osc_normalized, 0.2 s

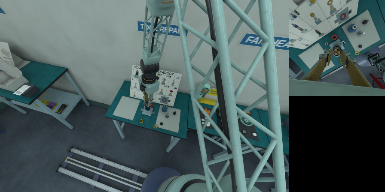R 536 352 147, 0 0 -100, -63 -77 0, 36. Camera 51 232 864, 58 18 -79, 29 -96 0

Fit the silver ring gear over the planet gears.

[-0.001, 0.000, -0.024, 0.000, 0.000, 0.000, 0.72]
